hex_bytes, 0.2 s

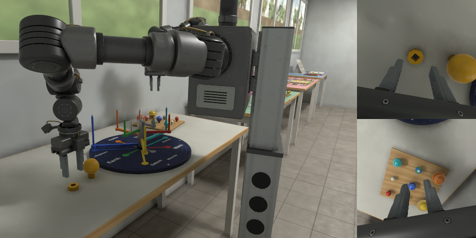R -122 237 1504, 0 100 0, -98 0 -21, 26. L -328 402 815, 1 100 0, 47 -1 88, 48. Base. Camera 469, 1 26 97, 100 -3 0

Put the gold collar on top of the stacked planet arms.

800800800800800800C327FA7DC81B8008008008FF800800800
